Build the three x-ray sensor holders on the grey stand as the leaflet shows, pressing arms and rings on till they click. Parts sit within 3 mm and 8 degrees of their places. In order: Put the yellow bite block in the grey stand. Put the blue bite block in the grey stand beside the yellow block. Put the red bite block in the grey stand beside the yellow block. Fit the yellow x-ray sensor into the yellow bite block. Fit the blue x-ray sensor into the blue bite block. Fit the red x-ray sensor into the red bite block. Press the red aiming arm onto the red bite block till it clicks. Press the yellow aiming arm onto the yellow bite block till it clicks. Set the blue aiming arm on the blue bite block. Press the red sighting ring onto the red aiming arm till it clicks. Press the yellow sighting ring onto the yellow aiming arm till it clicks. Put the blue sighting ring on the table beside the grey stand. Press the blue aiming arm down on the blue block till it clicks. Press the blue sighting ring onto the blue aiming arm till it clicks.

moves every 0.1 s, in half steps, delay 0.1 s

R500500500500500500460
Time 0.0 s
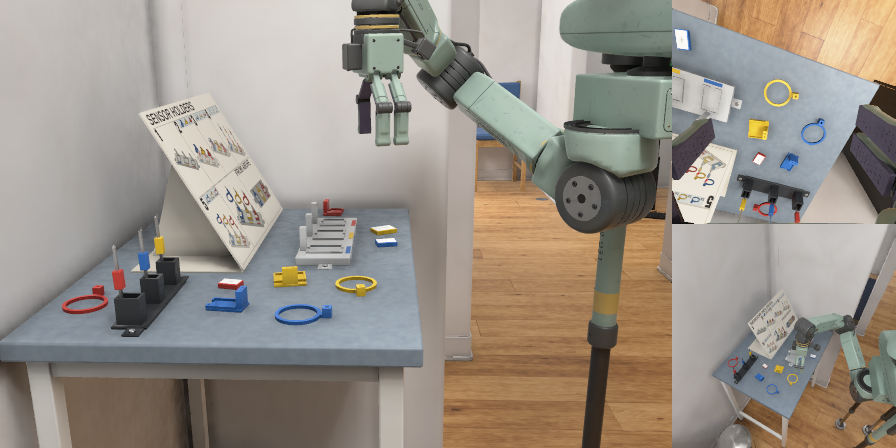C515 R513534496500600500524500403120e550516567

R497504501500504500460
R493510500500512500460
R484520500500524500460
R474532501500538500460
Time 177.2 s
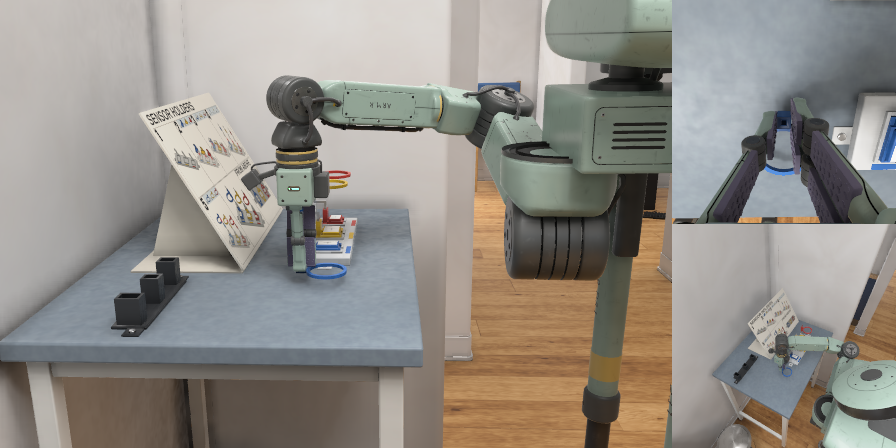C515 R483582504499600501509499600012e566533536

R500516500
R500510500500500500515
hold
hold
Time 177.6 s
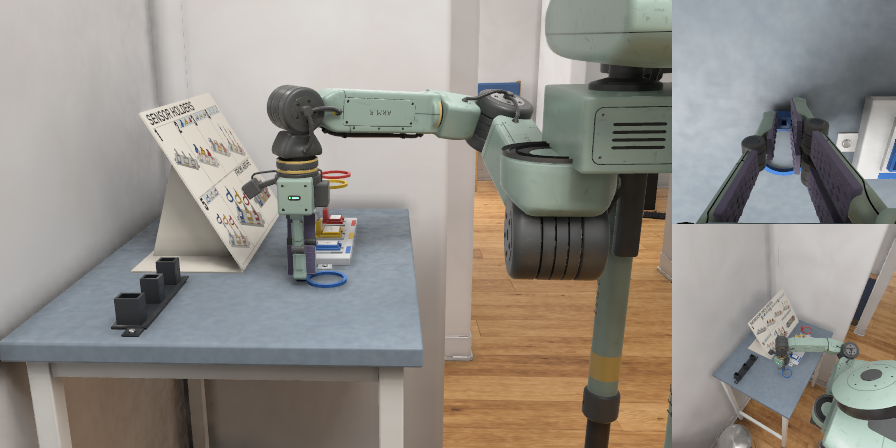C515 R483585504499600501509499600014e566535537

R500500500
hold
hold
R500498500
R500492500
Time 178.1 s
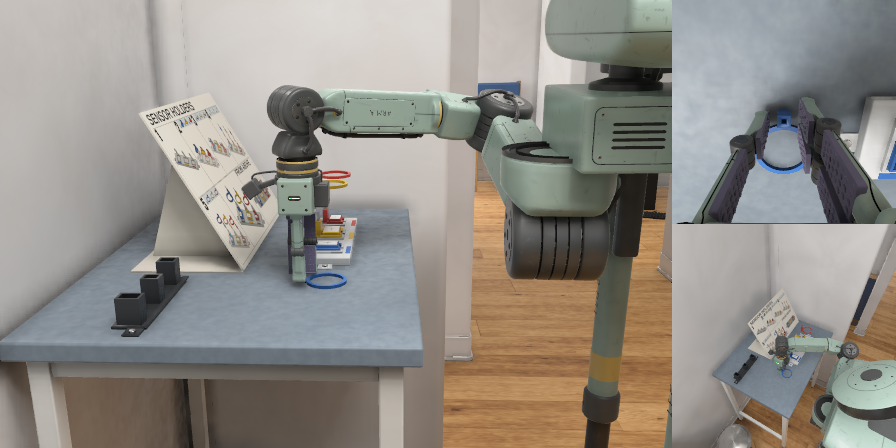C515 R483585504499600501509499600028e566535537

R500484500
R500470500
R500460500
R500466500
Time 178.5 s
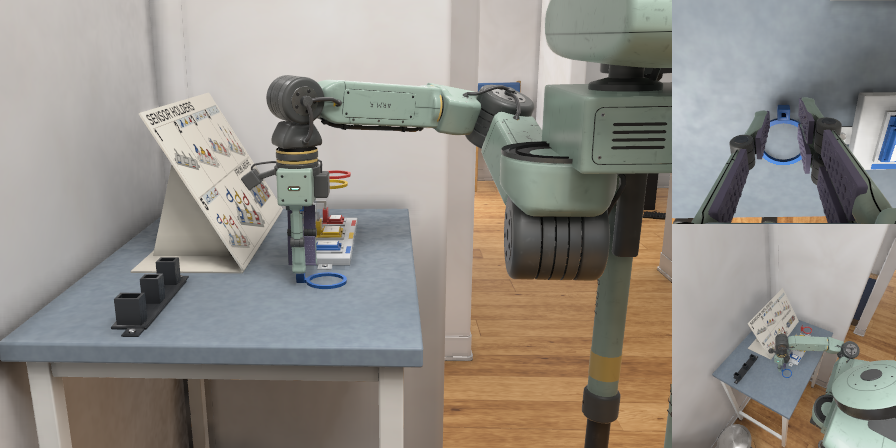C515 R483580504499600501509499600027e566533536

R500478500
hold
hold
R500500500
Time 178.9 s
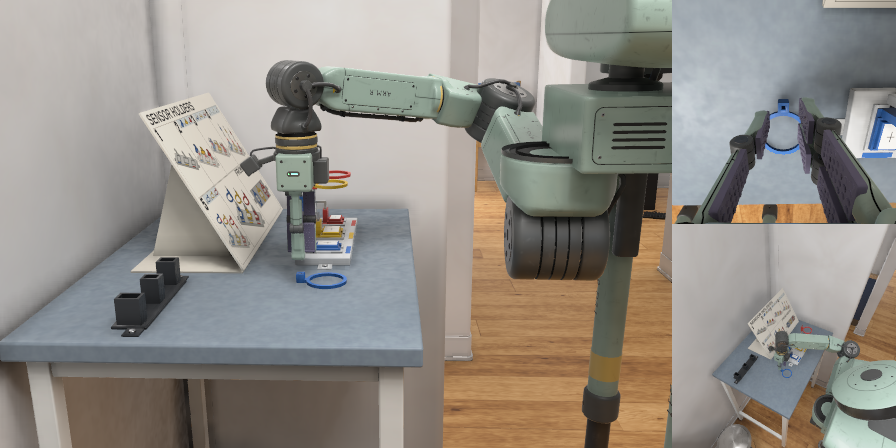C515 R483576504499600501509499600028e566531536

hold
R500498500500500500505
R500494500
R500484500
R500470507
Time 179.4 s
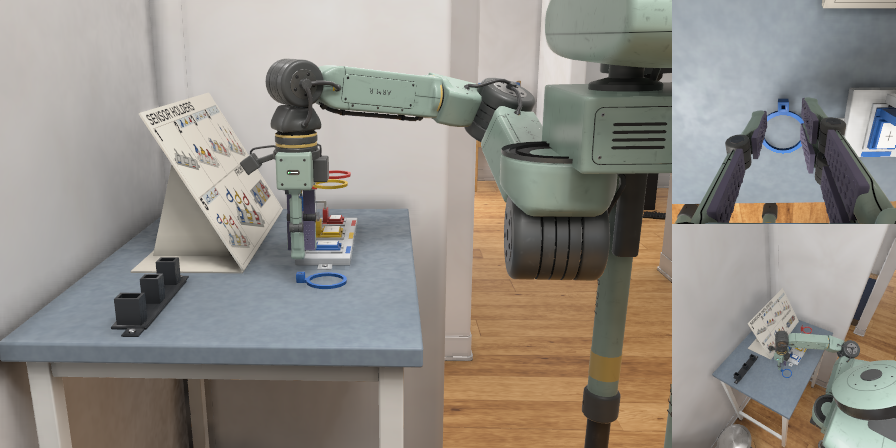C515 R483575504499600501509499600032e566530536

R499456518
R498440534
R497430549498500499500
R496426565
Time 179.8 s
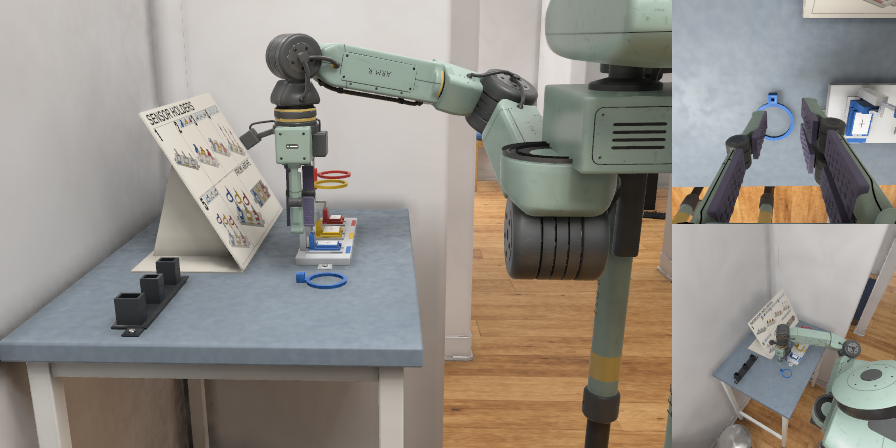C515 R482564509499600501509499600033e566527534

R496430577
R496432581500498500500
R495440579
R495460567
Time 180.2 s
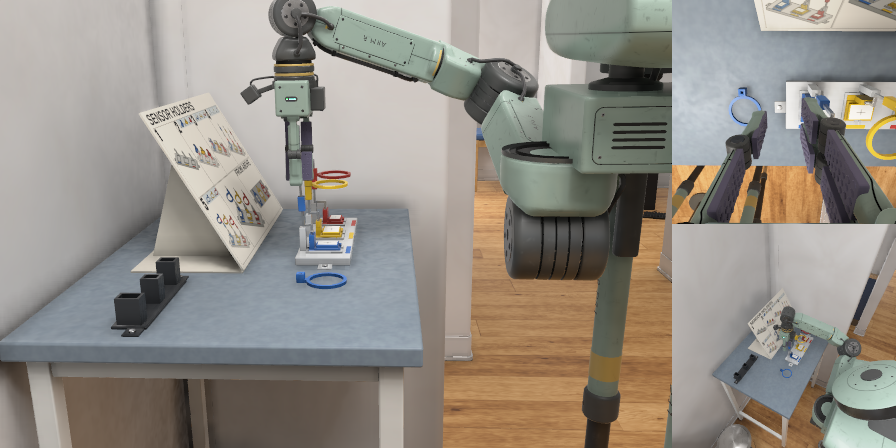C515 R482549525499600499508501600033e566523533

R496482554501500498500
R498504534
R499518518
R499520509
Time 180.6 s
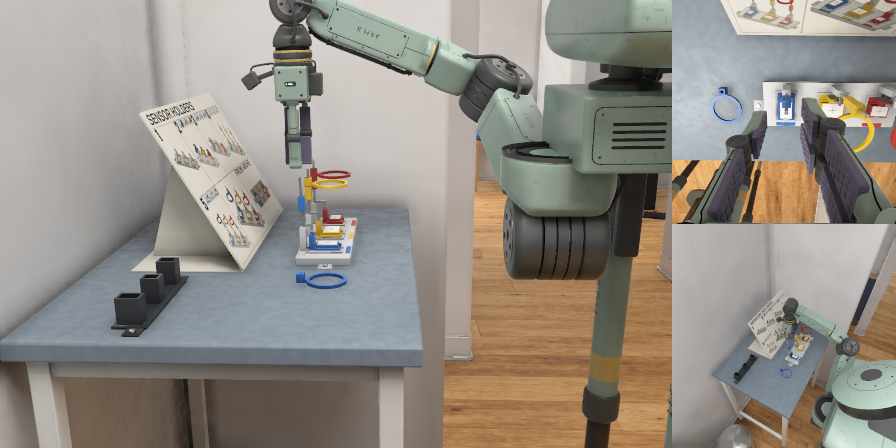C515 R481546535500600499508501600033e563522532

R501516503
R500508500
R500504500
hold
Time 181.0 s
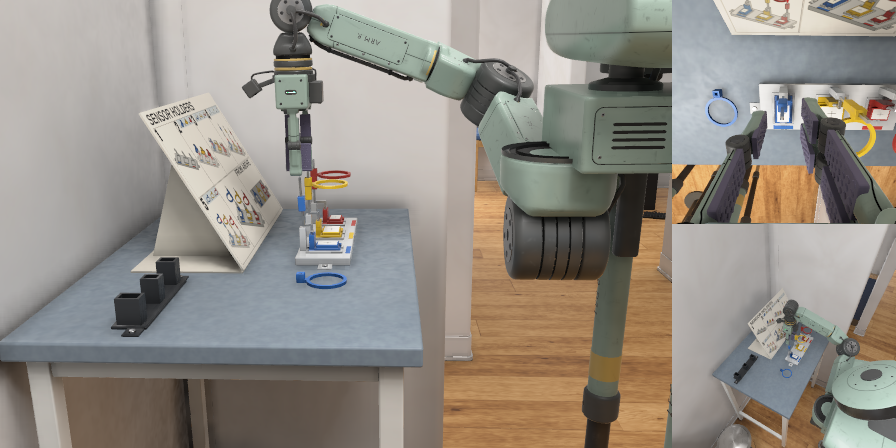C515 R481549536500600500508500600033e564523533

hold
hold
R503512499501500498500
R505528499500500496500e507498500
R505542499500500496500e514492496
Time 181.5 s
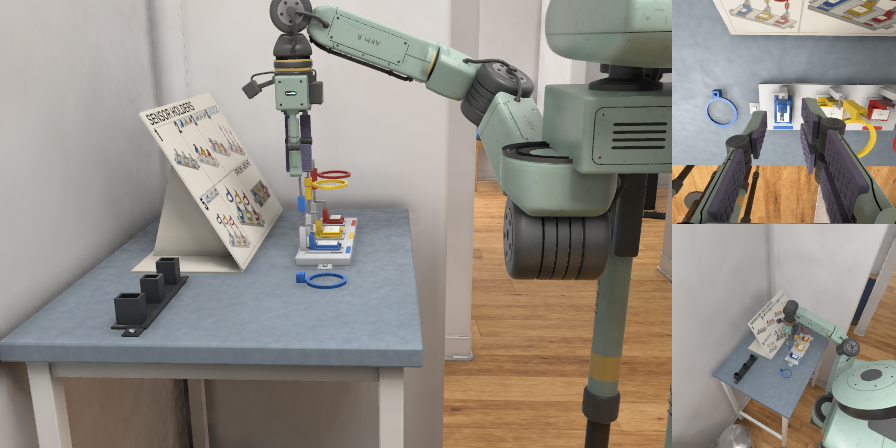C515 R481550536501600500508500600033e564524533

R504546498502500497500e514498499
R503548499501500498500
R500546500
R500536500
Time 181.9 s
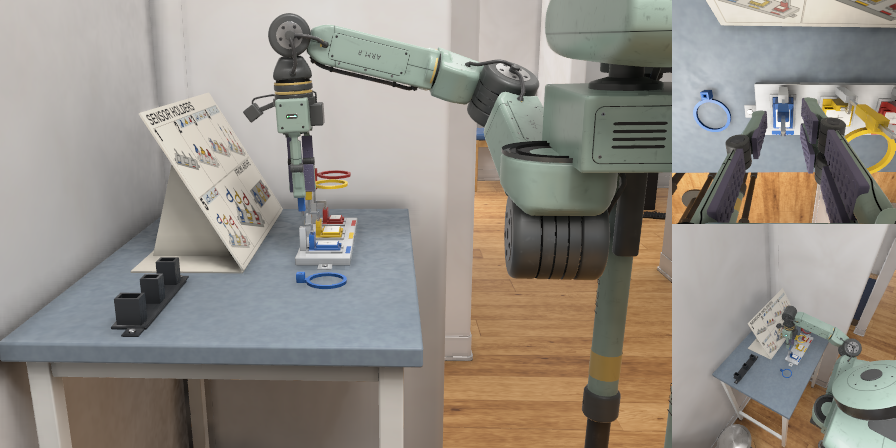C515 R482560535503600501508499600033e567524533

R500524500
R501512498
hold
R500500500
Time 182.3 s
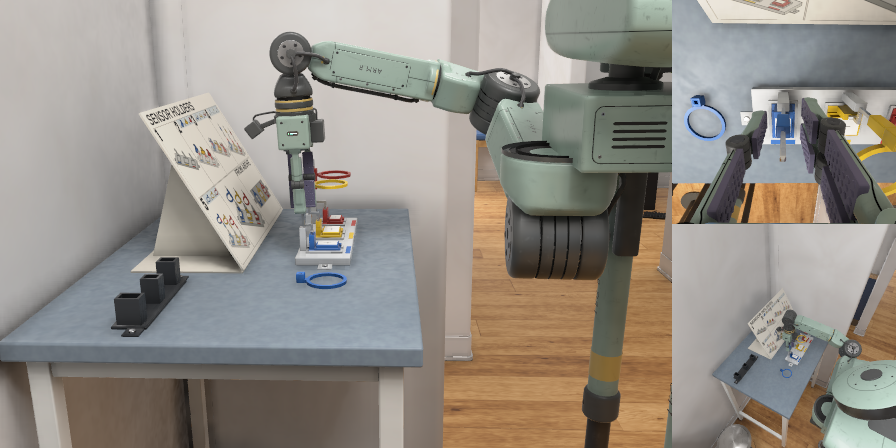C515 R482566535503600501508499600032e568527534

R500500500500500500468
hold
hold
hold
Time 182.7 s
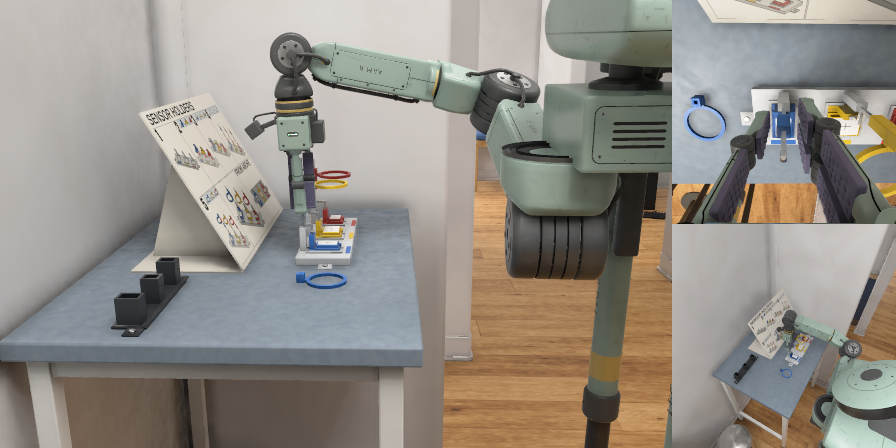C515 R482566535503600501508499600019e568527534

hold
hold
hold
hold
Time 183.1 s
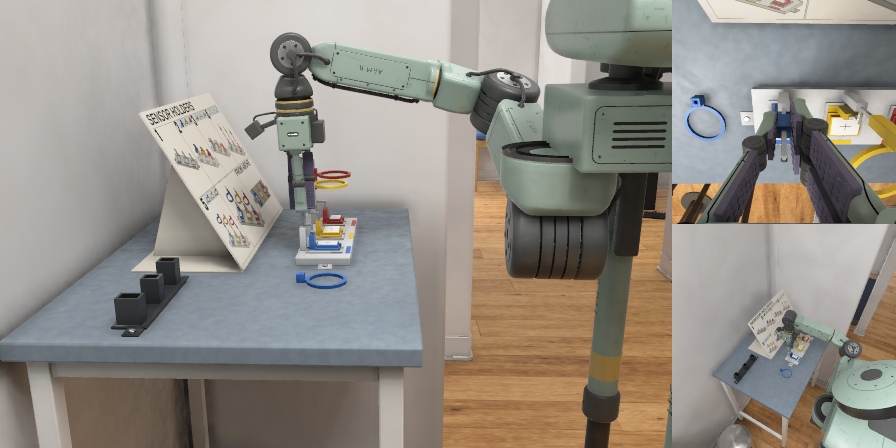C515 R482566535503600501508499600011e568527534

hold
hold
hold
hold
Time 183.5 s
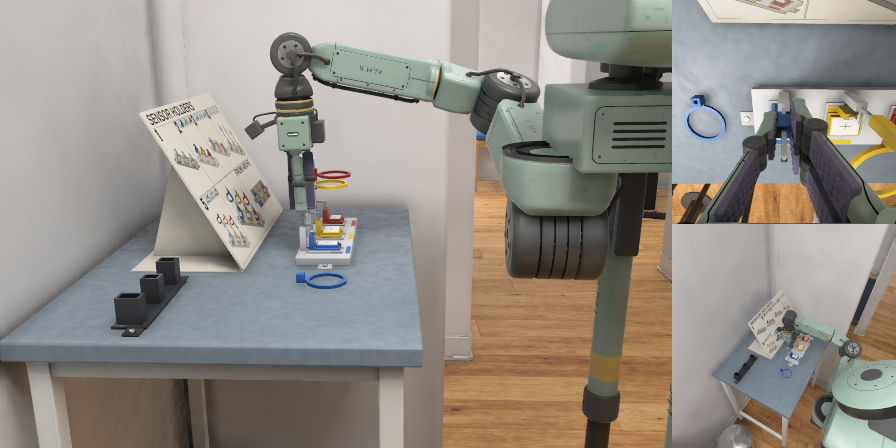C515 R482566535503600501508499600011e568527534

R500500500499500502500
R502502501
R502502501500500504500
R503502499500500504500
hold
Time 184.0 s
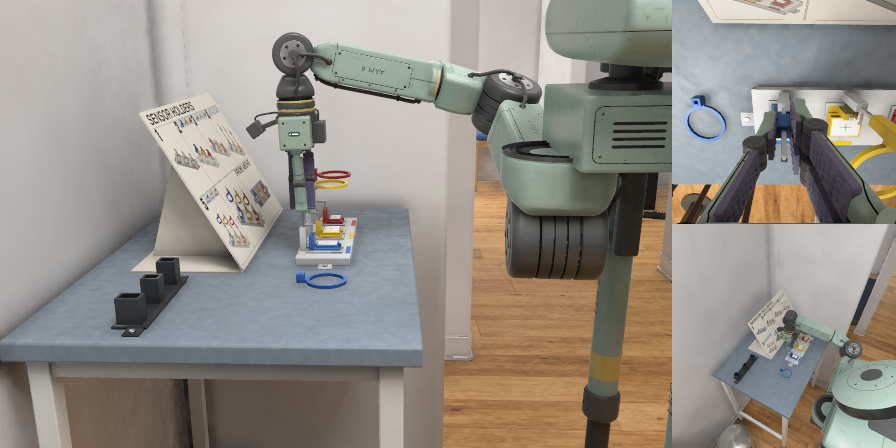C515 R482566535502600500508500600011e569527534

R500504500
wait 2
R500506500
R502508501
R502514501
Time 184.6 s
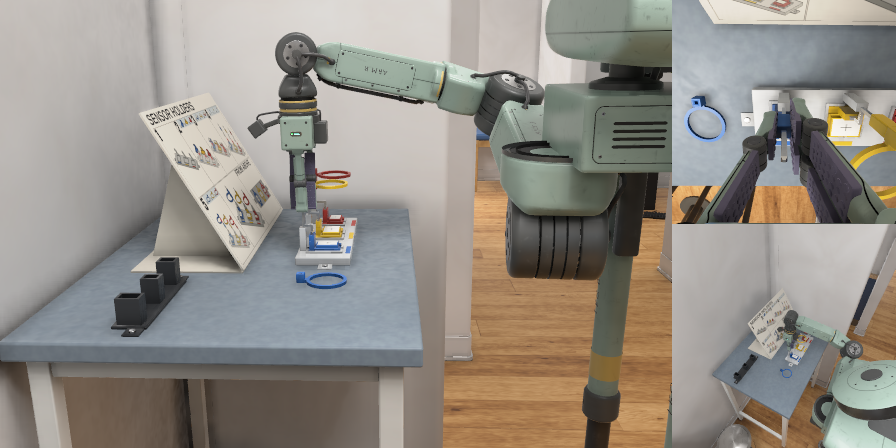C515 R483566535501600500508500600011e569528535

R502520501
R502524501
R502530501
R503532502
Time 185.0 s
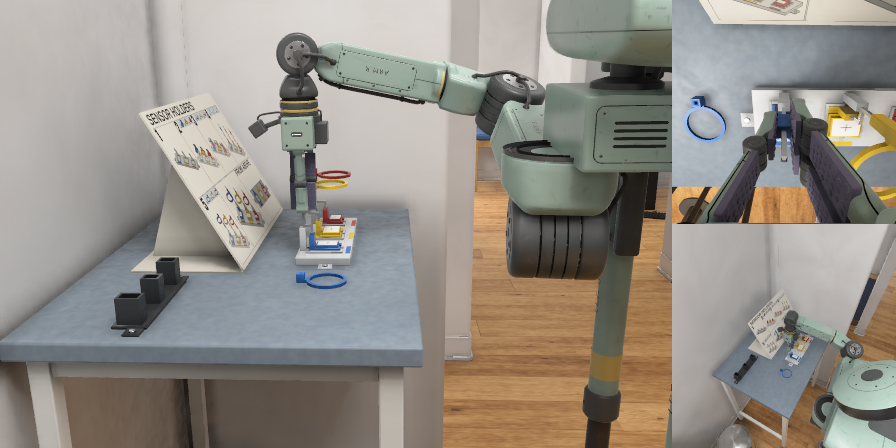C515 R483566535500600501508499600011e570528535

R503534502
hold
hold
R502526501499500497500
R502516501
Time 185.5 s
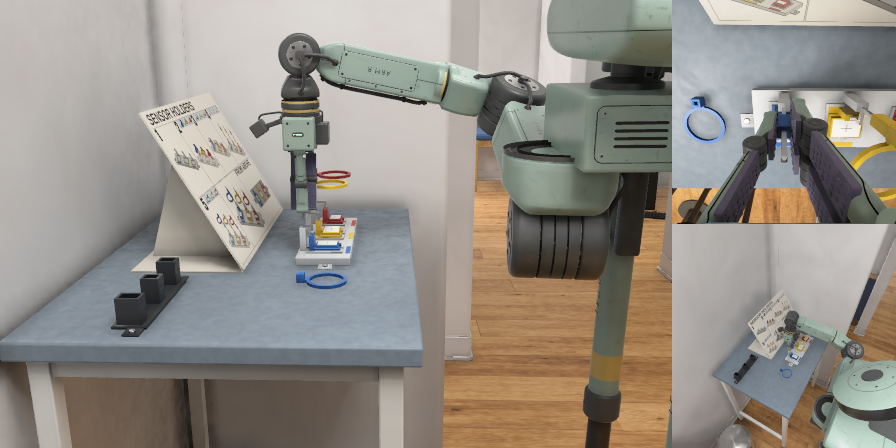C515 R483566535499600501508499600011e570528535

R500508500498500499500
R500500500500500500519
R500498500
hold
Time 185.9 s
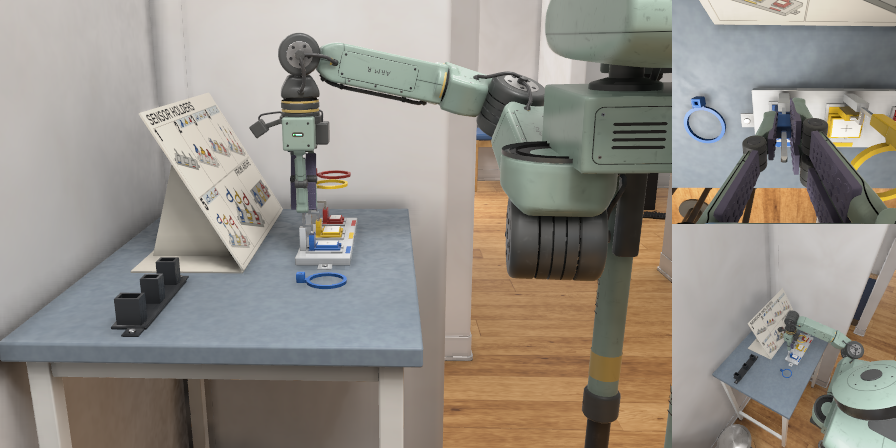C515 R483566535499600501508500600012e571528535

hold
hold
hold
R500498500
R500488500
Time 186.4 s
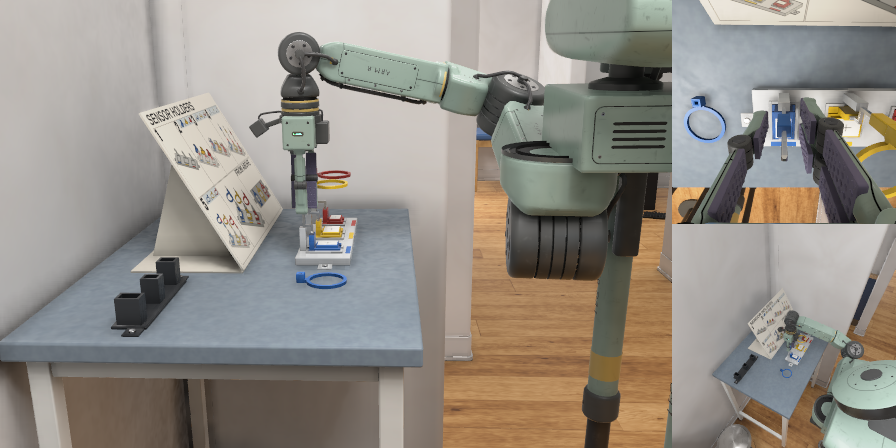C515 R483566535499600501508499600030e571528535

R497474501
R491452499
R487436499
R487438502
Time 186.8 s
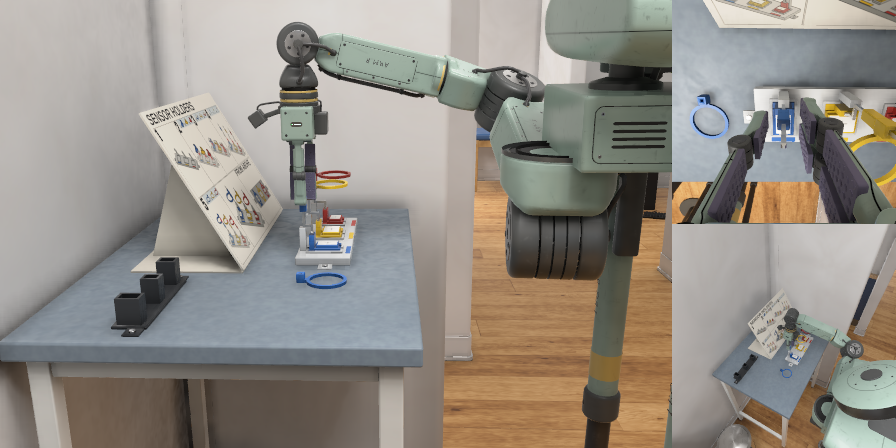C515 R482560535499600501508499600030e569525534

R490456501e479490497
R495476501e486502501
hold
R500500500
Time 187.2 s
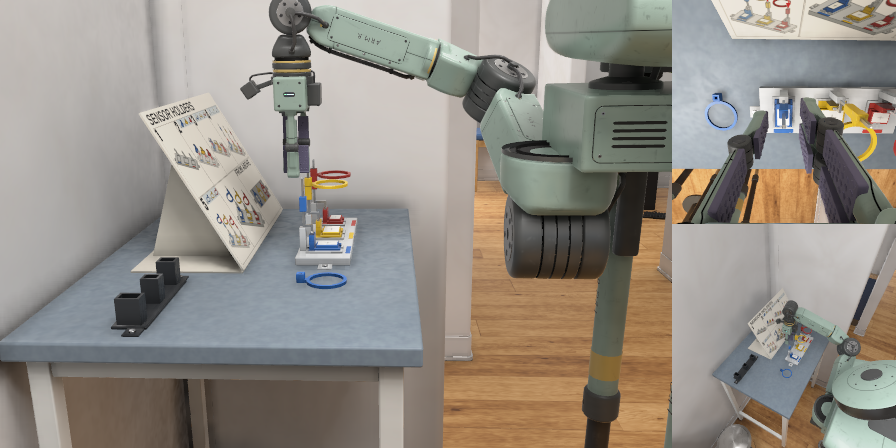C515 R480550535499600501508499600030e564522532

hold
R500500500500500500497
R500494500
R500486500
R500482493e496500500
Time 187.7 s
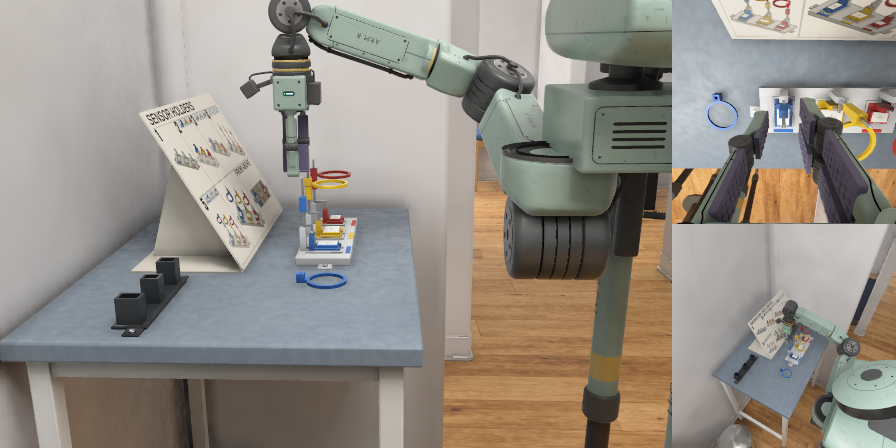C515 R480549535499600501508499600027e564522532

R501484482e492504502
R503496467e498506503
R505512452
R505538436
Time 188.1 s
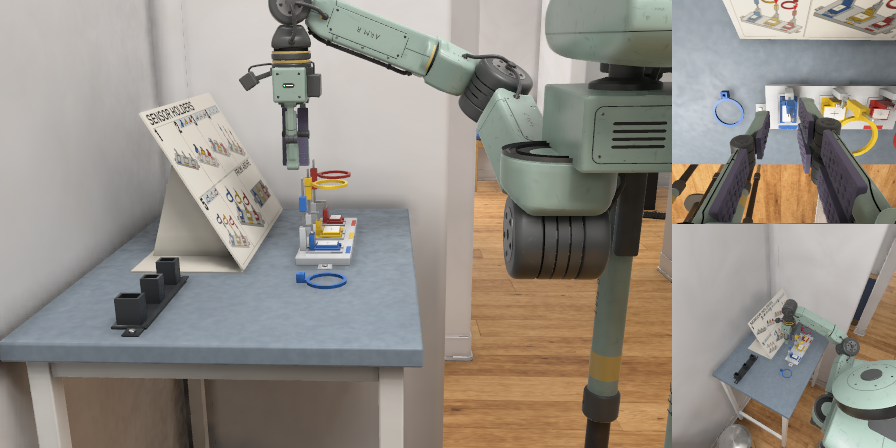C515 R480546532499600501508499600027e563522532

R505558424498502499500
R506568420
R506572422
R505570436498500499500
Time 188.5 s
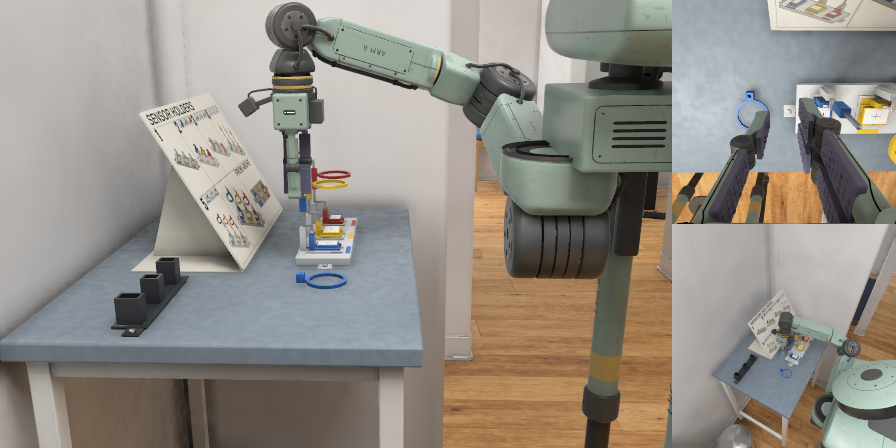C515 R481559514499600501509499600027e566526534

R504568449
R502560466
R501548479
R501532491
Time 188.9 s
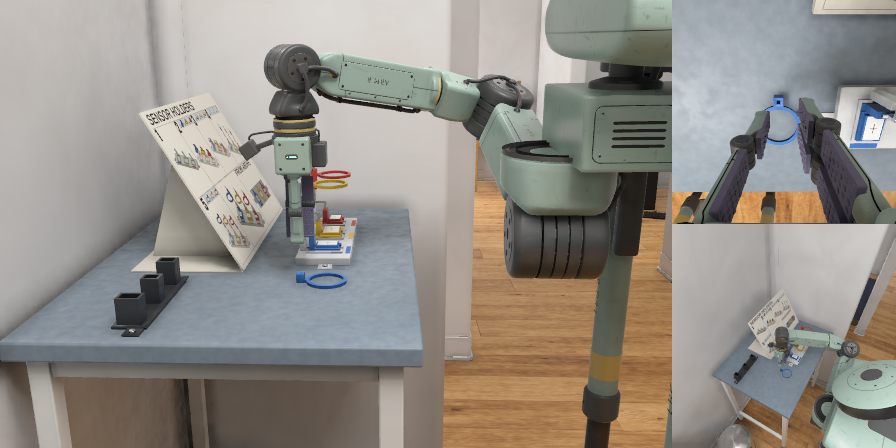C515 R482571505500600500509500600027e565530535

R501518498
R501508503
R499504502
R500502500
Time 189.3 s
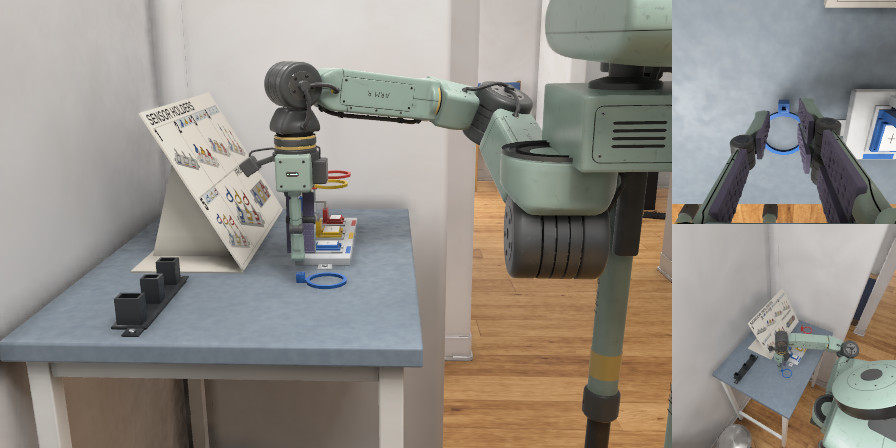C515 R482576504500600500509500600027e565532536

hold
hold
hold
R500510500
R500522500
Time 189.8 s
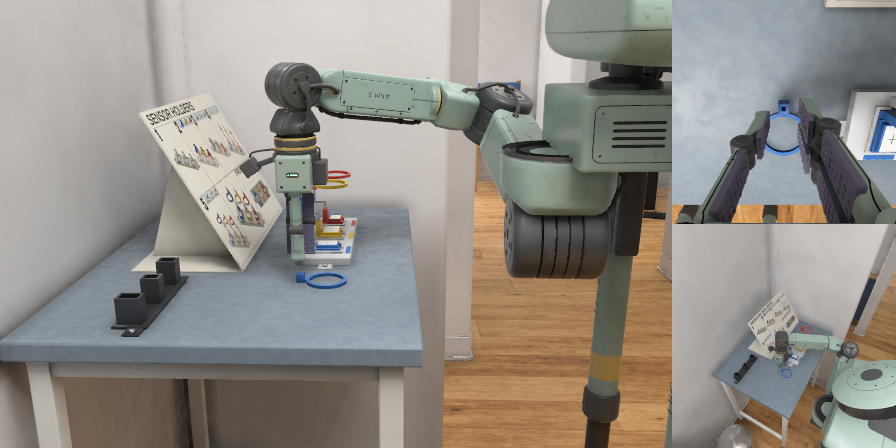C515 R482577504500600500509500600027e565532536

R500534500
R500538500
R500532500
R500518500500502500500
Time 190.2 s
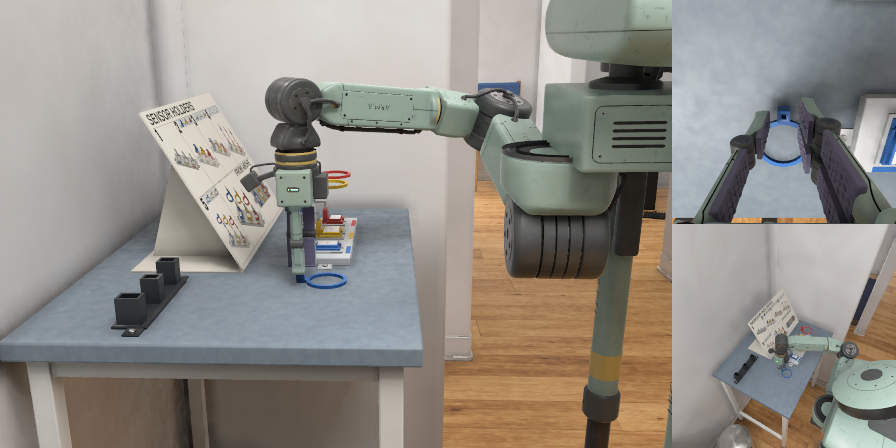C515 R482583504500600500509500600027e566535537

R500508500
R500502500500500500500
hold
R500500500500500500473
hold
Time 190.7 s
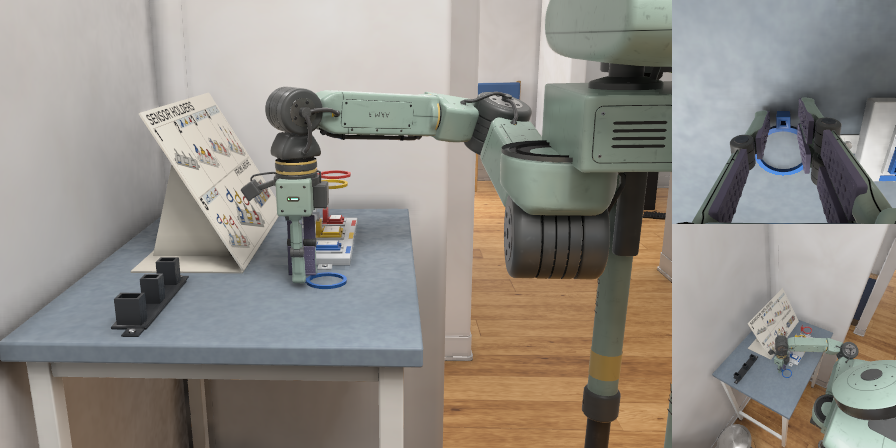C515 R482585504500600500509500600027e566536537

hold
hold
hold
hold
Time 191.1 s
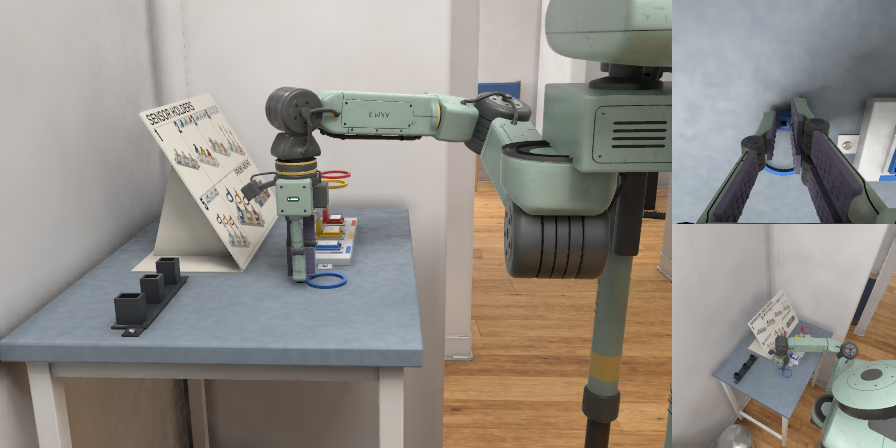C515 R482585504500600500509500600013e566536537

hold
hold
hold
hold
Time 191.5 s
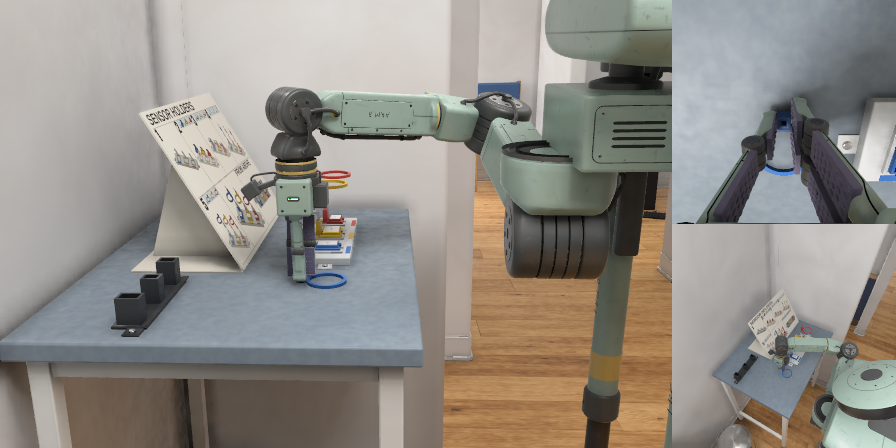C515 R482585504500600500509500600013e566536537

R500494500
R500484500
R500474500
R500466500
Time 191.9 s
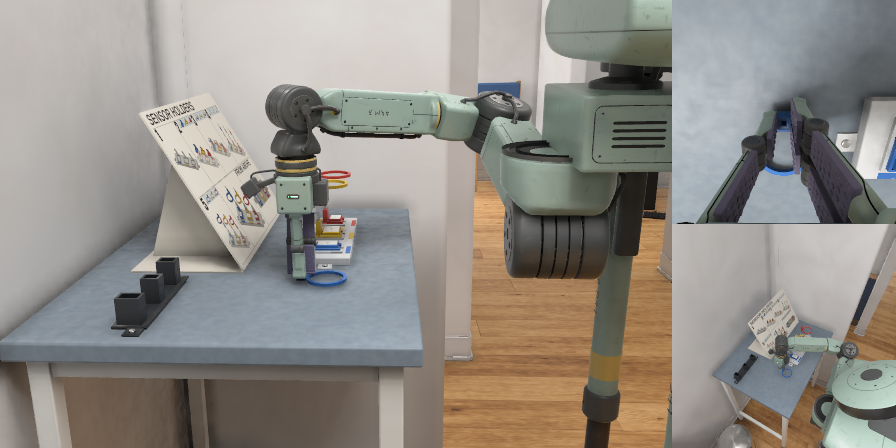C515 R482584504500600500509500600012e566535537

R500470500
hold
hold
hold
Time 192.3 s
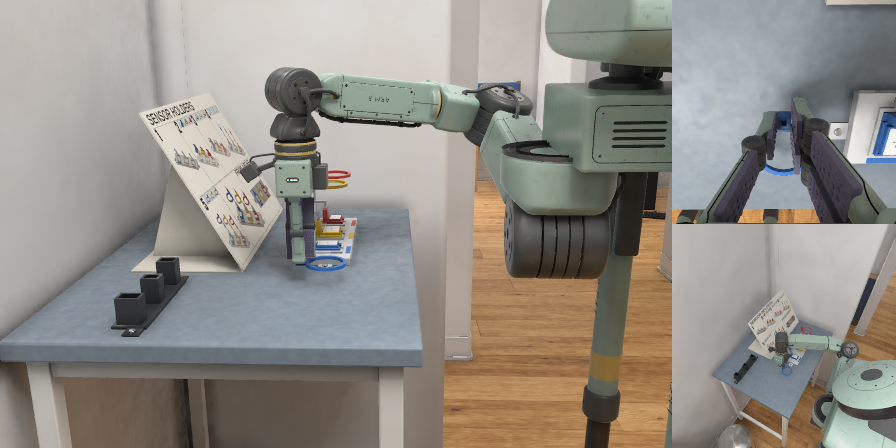C515 R482578504500600500509500600012e565533536

hold
R499492502
R500482507
R499466521
